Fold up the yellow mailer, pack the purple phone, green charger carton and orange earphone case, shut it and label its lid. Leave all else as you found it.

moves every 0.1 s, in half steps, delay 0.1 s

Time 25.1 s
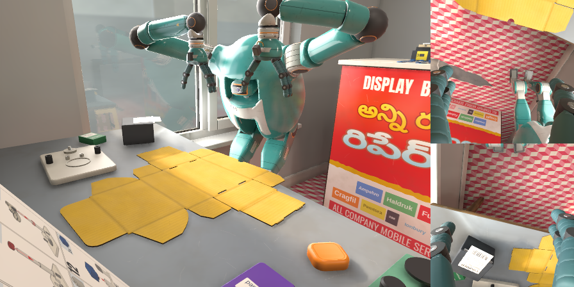C518 R483538542500600499580499439126t500425646i512574647m488574647e422493583 L538533475500600500420500560126t500575645i512426647m488426647e612487477

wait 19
R500494500 L500494500
R500482500e501502494 L500482500e497504494
R500468500e502498492 L500466500499500502500e496498491
R500456500499500502500e505482496 L500456500e497484494
R502446501e506470497 L502446501e493476496
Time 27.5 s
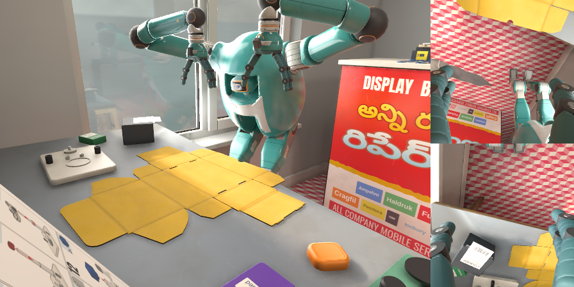C518 R483531542500600499579499439126t500425646i512574647m488574647e423491582 L538525475499600500420500560126t500575645i512426647m488426647e611485476

R502442501e507464500 L501442503e490474497
R500450500500500500500e507464504 L500450500e494472499
R500454500e506462506 L500454500e497468501
R502458501e507462508 L500456500497500501500e498466503
R502458501499500502500e508462509 L500456500e497466505
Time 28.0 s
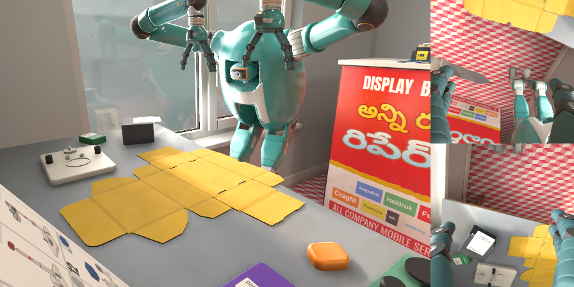C518 R484517542500600498580499439126t500425646i512574647m488574647e425480583 L539511476499600499420500560126t500575645i512426647m488426647e609477476

R500458500e509462512 L500458500500500500500e495468504
R498464499501500498500e510466515 L500466500e496472507
R499480497e510476515 L498482499501500498500e496478507
R499498497501500498500e505498507 L498500499504500498500e495498501
Re501510498 L499508497e495510497
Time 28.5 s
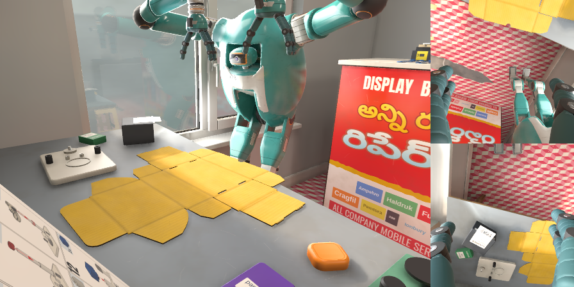C518 R483509542500600498579499439126t500425646i512574647m488574647e427473586 L538504475500600500420500560126t500575645i512426647m488426647e608471477

R500504500
L500492500
hold
hold
B501501500
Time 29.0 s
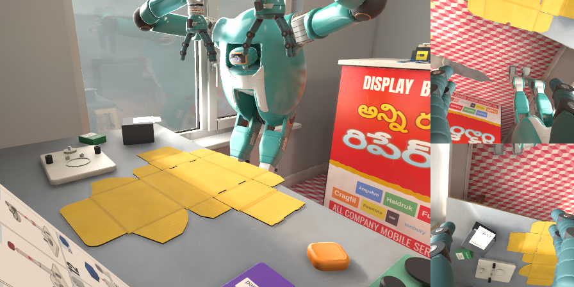C518 R483510542500600499579499439126t500425646i512574647m488574647e427474586 L538504475500600501420500560126t500575645i512426647m488426647e608472477

B502504499
B503508497
B505512496
B507516495
B509519494
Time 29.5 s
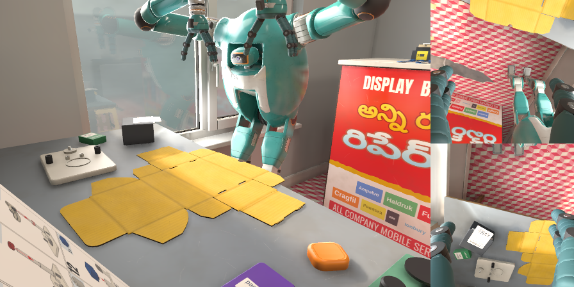C518 R485510538500600499579499438126t500425646i512574647m488574647e430474582 L540504471500600500421500561126t500575645i512426647m488426647e609472471

B510522493
B511525493
B513528492
B514530490
B515532489
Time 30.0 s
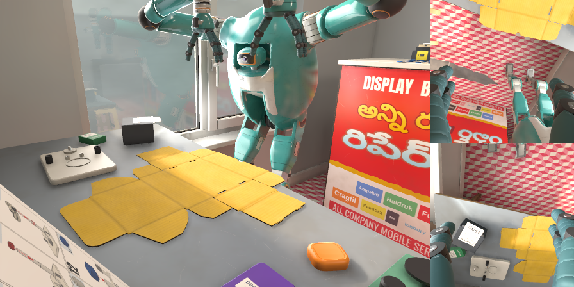C518 R491510526500600499577499436126t500425646i512574647m488574647e436474572 L543504457500600500423500564126t500575645i512426647m488426647e612472456

B516534489
B516535489
B516536489
B517538488
B518538488
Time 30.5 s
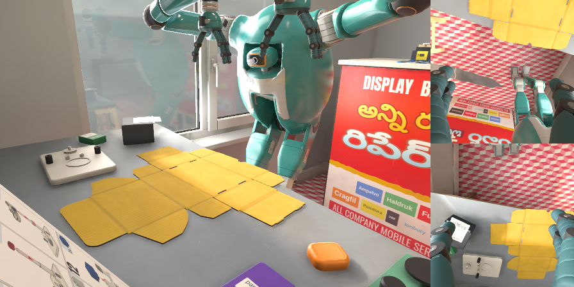C518 R497510510500600499574499433126t500425646i512574647m488574647e445474558 L546504439500600500426500567126t500575645i512426647m488426647e616472434

B518538488
B518537489
B517537488
B516536488
B516535489
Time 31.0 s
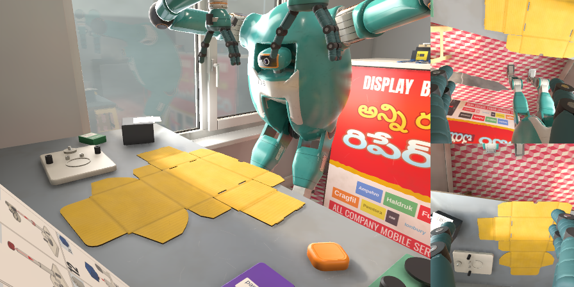C518 R503510492500600499571499429126t500425646i512574647m488574647e453474543 L549504419500600500429500570126t500575645i512426647m488426647e618472411

B516533490
B515532490
B513530491
B512527492
B511524492
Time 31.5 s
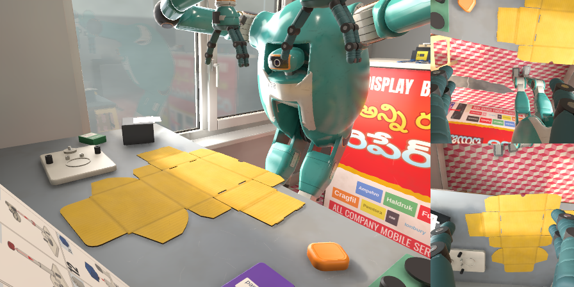C518 R508510477500600499568499427126t500425646i512574647m488574647e460474530 L551504402500600501431500573126t500575645i512426647m488426647e620472392

B510521493
B508517495
B506514496
B505511496
B503507497
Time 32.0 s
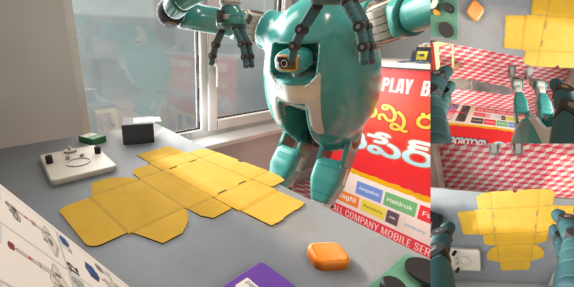C518 R510510469500600499567499425126t500425646i512574647m488574647e463474523 L552504393500600501433500574126t500575645i512426647m488426647e620472382

B502503499
hold
hold
hold
hold
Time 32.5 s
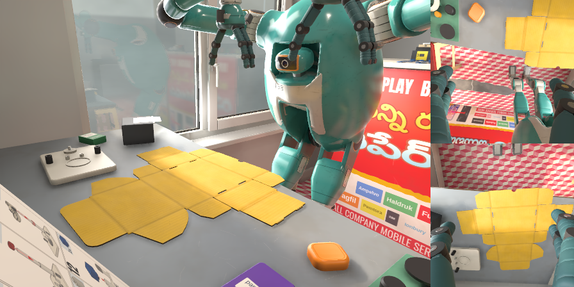C518 R510510468500600499567499425126t500425646i512574647m488574647e463474522 L551504393500600500433500574126t500575645i512426647m488426647e620472381

hold
hold
Rt500505500i500495500m500495500 L465522517504478498500t500495500i500505500m500505500e469492501
Rt500512500i500488500m500488500 L431544531506456497500t500488500i500512500m500512500e441486503
Rt500511500i500489500m500489500 L416552537507448495500t500488500i500512500m500512500e424498504
Rt500510499i500490499m500490499 L416550537507448495500t500490500i500511500m500511500
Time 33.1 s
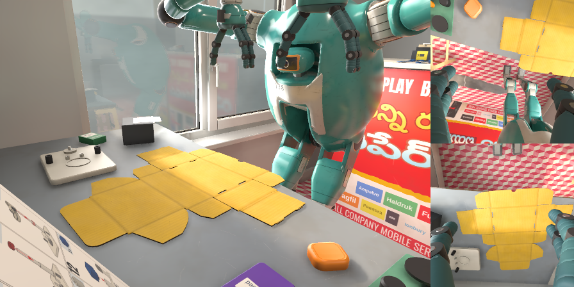C518 R510510468500600499567499425114t500434646i512565647m488565647e463474522 L542510397502600504419499559114t500567646i512435647m488435647e609470381

Rt500507499i500490499m500490499 L421550537507448495500t500493500i500511500m500511500
Rt500506500i500489500m500489500 L421552537506448497500t500495500i500511500m500511500
Rt500506500i500488500m500488500 L421552537505448496500t500495500i500511500m500511500
Rt500507500i500489499m500489499 L421550537506448497500t500494499i500510498m500510498
Rt500508500i500495500m500495500 L419550536506448497500t500492500i500504500m500504500
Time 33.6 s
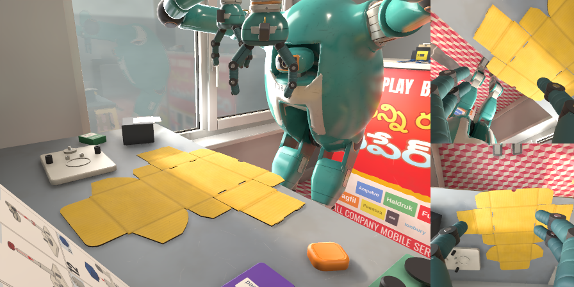C518 R510510468500600499567499425086t500445646i512548647m488548647e463474522 L519525408503599512401502513087t500556646i512451647m488451647e588478386

Rt500508500i500497499m500497499 L421552537506450497500t500492500i500504499m500504499
Rt500504500i500498500m500498500 L421552537506450497500t500495500
Rt500504500i500492499m500492499 L421550537507448495500t500496500i500508499m500508499
Rt500501500i500499500m500499500 L421550537507448495500t500500499i500501500m500501500
Rt500502500i500499500m500499500 L421550537506450497500t500497499i500499500m500499500
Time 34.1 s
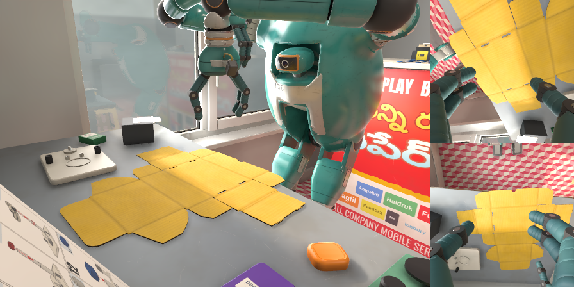C518 R510510468500600499567499425070t500453646i512540646m488540646e463474522 L497539418501598520407508464070t500547646i512459645m488459645e568486396

Rt500511499i500494499m500494499 L422552535506450497500t500492499i500505499m500505499
Rt500502499i500502500m500502500 L427548534505452499500t500498499i500499500m500499500
L455528522503470499500t500500499i500498500m500498500
hold
hold
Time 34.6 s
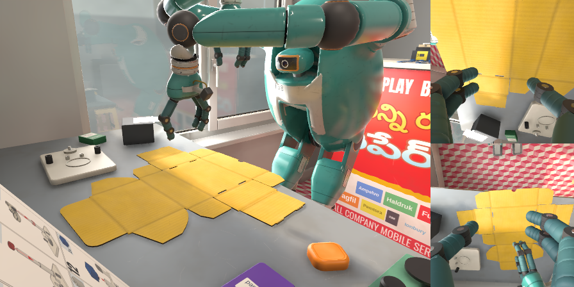C518 R510510468500600499567499425068t500457645i512542646m488542646e463474522 L480550426495597523427513433068t500544644i512458645m488458645e557491407

hold
L500502500500500500500
R498502499 L500500500
R500504493497504501500
R499506486493508500500
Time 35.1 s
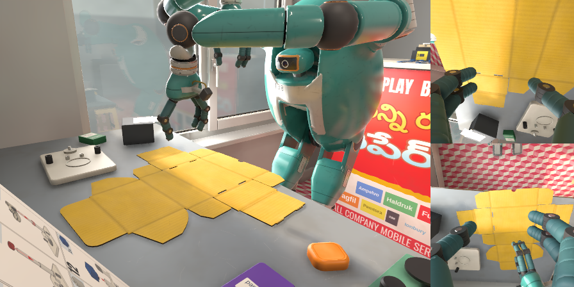C518 R510510468500600498566499425070t500456645i512543646m488543646e463474522 L480550426495597523427512433069t500544644i512458645m488458645e557491407

R498510480490512501500e501498503 L500500500
R496514475487516502500e500494504
R496514467483520502500e501494503
R495518460480522502500e499500502
R492518454476524502500e499500502
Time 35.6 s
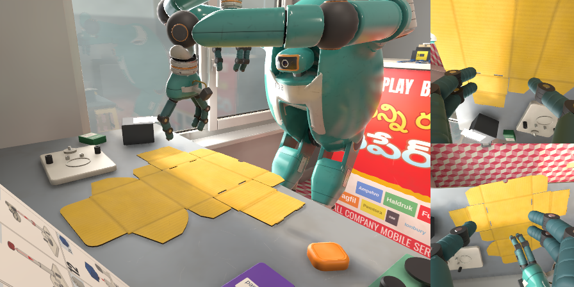C518 R509513460497599487554490417070t500456645i512543646m488543646e463474523 L480550426495597523427512433069t500544644i512458645m488458645e557491407

R492518449472526500500e498500503
R490518446470526499500e498500503
R490514441466526499500e499498506
R491514439461526496500e498500508
R494510439460522493500e498498508
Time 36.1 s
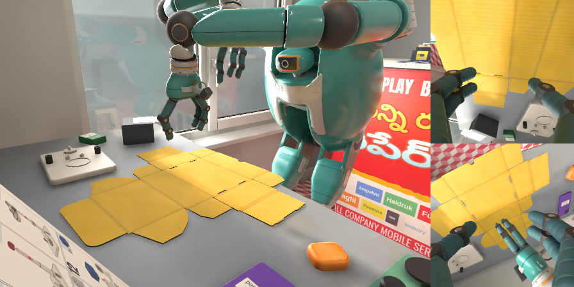C518 R506518445491592461532465412070t500456645i512543646m488543646e463474523 L480549426495597523427512433069t500544644i512458645m488458645e557491407

R498508439459518490500e496502507
R505500440455514486500e499494509
R513496445455508481500e497496512
R525484450455502478500e496500511
R533480459457494475500e494506515
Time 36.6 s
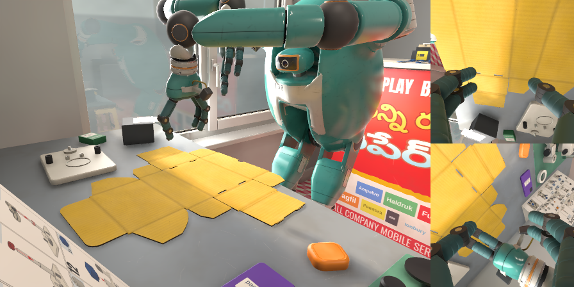C518 R508517427495570429514430430070t500456645i512543646m488543646e462473525 L480549426495597523427512433069t500544644i512458645m488458645e557491407

R541470469460486470500e493504519
R551462481463480469500e494500522
R559460495467474469500e494500522
R564462509471466470500e493502524
R567466525477460473500e495502525
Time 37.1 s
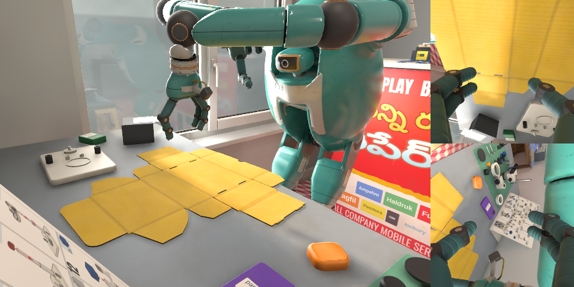C518 R522507421524539411500408460070t500456645i512543646m488543646e461473531 L480549426495597523427512433069t500544644i512458645m488458645e557491407

R569468540481454477500e494502526
R567474555486450485500e494500526
R562488568491446492500
R556496579495444501500e497498526
R545514589499444509500e498498524
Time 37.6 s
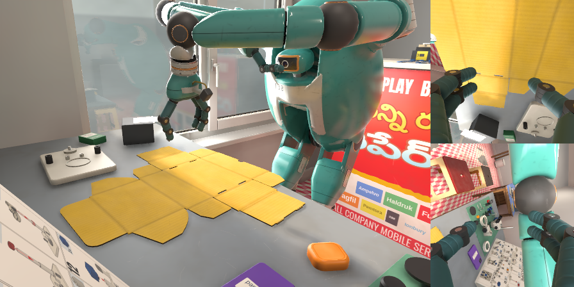C518 R541500436567521428501404473070t500456645i512543646m488543646e459473538 L480550426495597523427512433069t500544644i512458645m488458645e557491407

R530536596506446517500e498500524
R515554601512448523500e497502521
R503566601516450532500e500496516
R493580595516450540500e501498503
R485580582511452545500e503496488
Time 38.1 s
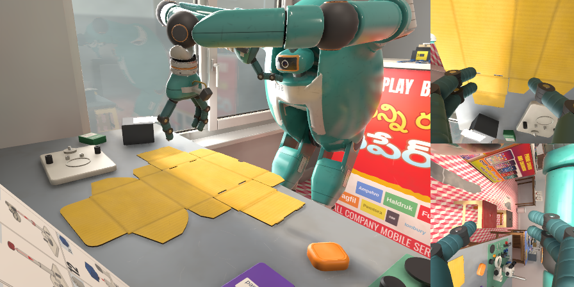C518 R547515464585543470536411472070t500456645i512543646m488543646e459473543 L480549426495597523427512433069t500544644i512458645m488458645e557490407

R481584565507452548500e502500469
R477578544500454551500e506498455
R471572530496454551500e510496448
R468562516492456549500e511494446
R465556505491460548500e513496445
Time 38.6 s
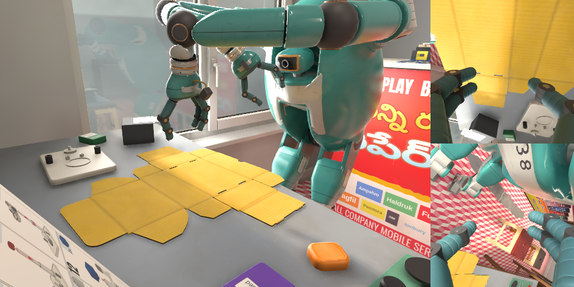C518 R540537478561579503579439496070t500456645i512543646m488543646e461472532 L480549426495597523427512433069t500544644i512458645m488458645e557491407

R461550496490464545500e514496448
R459538488489466542500e516492452
R458534485489470542500e514498455
R459524479489474540500e517496459
R463520476489476535500e514496464
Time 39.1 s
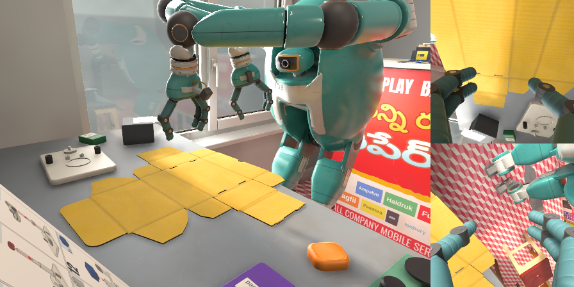C518 R528549476522597508593477528070t500456645i512543646m488543646e464472520 L480550426495597523427512433069t500544644i512458645m488458645e557491407

R468512472488478532500e515494467
R471508474488482528500e514498471
R476502474489486526500e511496477
R479502476491488523500
R484500479493490517500
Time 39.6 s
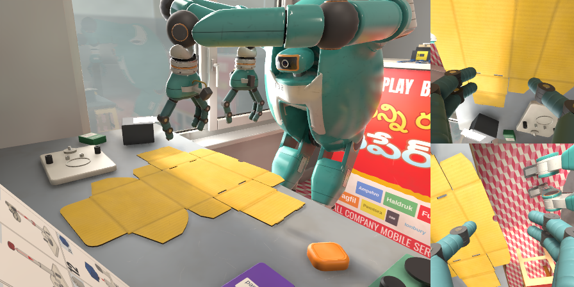C518 R520552469493600500589506545070t500456645i512543646m488543646e468471512 L480549426495597523427512433069t500544644i512458645m488458645e557491407

R487500483495492513500
R491500488494494510500
R495498493496496507500
hold
R498500499
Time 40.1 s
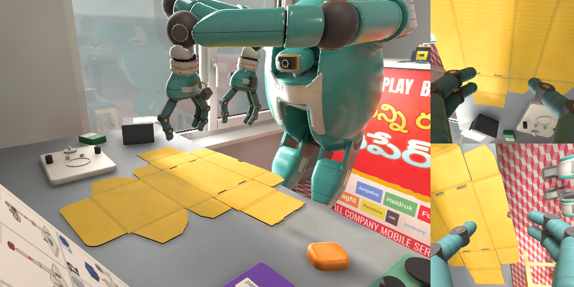C518 R517552465483598494585517550070t500456645i512543646m488543646e469470510 L480550426495597523427512433069t500544644i512458645m488458645e557491407

hold
hold
hold
R490538501t500505494i500492489m500492489 L488538497
R483576502t500510488i500489485m500489485 L474576497
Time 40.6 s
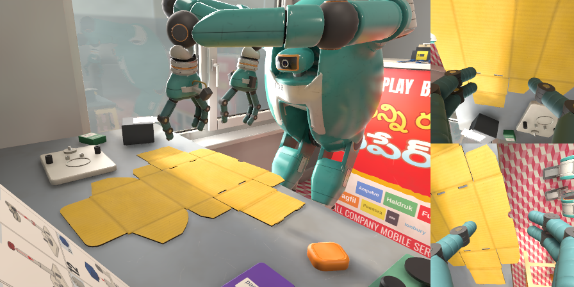C518 R516555465483598494585517550066t500457643i512540643m488540643e469472510 L479552425495597523427512433069t500544644i512457645m488457645e556492408

R481592501t500511486i500490487m500490487 L469592498
R484588500t500509491i500497494m500497494 L471586497
R490582501i500497498m500497498 L482578499
R497574501t500501503i500499499m500499499 L489568498
R500556500t500502504i500493498m500493498 L494550499
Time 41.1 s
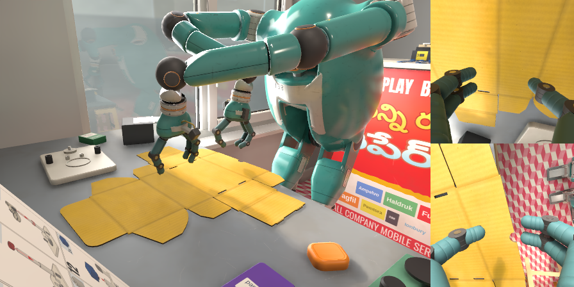C518 R512579465483598495585517550042t500470631i512530630m488530630e469489509 L473575425495597524427513433069t500544644i512457645m488457645e548503424

R499536502t500497500i500498500m500498500 L496532500
R500524500t500500497e503510495 L498522499
R500518500t500498498 L500518500
R500510500t500504498i500496499m500496499 L500512500
Rt500502499i500501500m500501500
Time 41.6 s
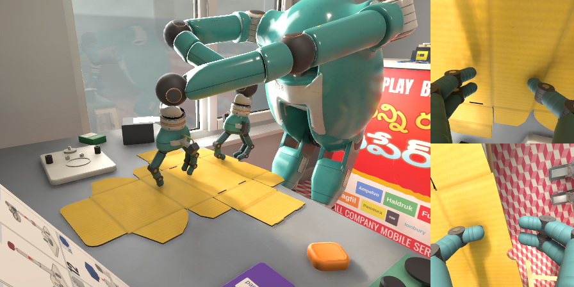C518 R512585465483598494585518549040t500469630i512527630m488527630e469493508 L472580425494597523427511433067t500542643i512457645m488457645e545505431

L503510502t500503501
hold
Rt500502501 Lt500505502
R500502500
R491498495 Lt500506502
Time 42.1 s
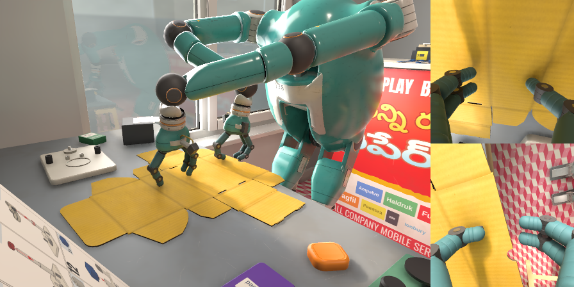C518 R512585465483598494585518549040t500470629i512528630m488528630e469493508 L472580424494597522427510433066t500541644i512457645m488457645e545505430

R484494488 Lt500507502
R480494486 Lt500508501
R484496488t500499500 Lt500509501
R491498492 Lt500510501
Rm500498500 Lt500510501
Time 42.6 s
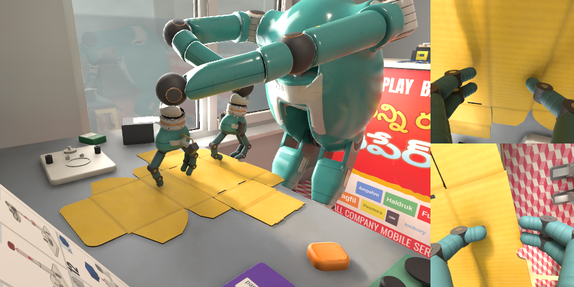C518 R509584463484598495585517550040t500472629i512528630m488530631e469492509 L472580424493597522427510433067t500542644i512457645m488457645e545505430

hold
Rm500497500 Lt500509501
Rm500496499 Lt500510501
R495500497
Rm500495499
R496502495
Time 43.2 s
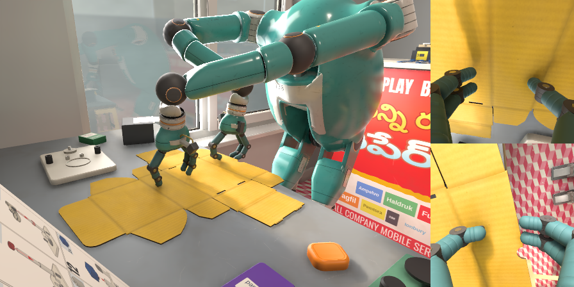C518 R508584462483598494585517550040t500471629i512528630m488530631e469492509 L472580425493597522427510433070t500545645i512457645m488457645e545505430

R498500496 Lt500508500
R498496499 Lt500506500
R497492498m500496499
R497490498498500499500 Lt500505500
R498492499497498498500
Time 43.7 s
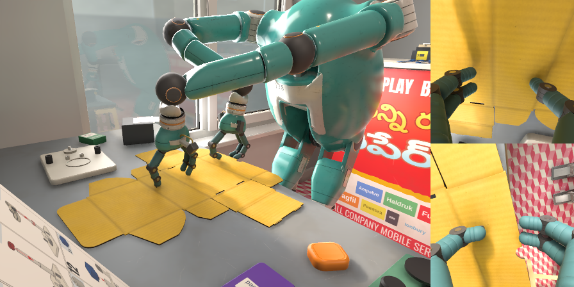C518 R508583462483598494585517550040t500471629i512528630m488528631e468491510 L471580425493597522426510433072t500547644i512457645m488457645e545505430

R498492499497498498500 Lt500503500
R498492499495500497500
R497494498490498494500 Lt500502501
R496494500487498490500
R496494500484498488500 Lt500501501
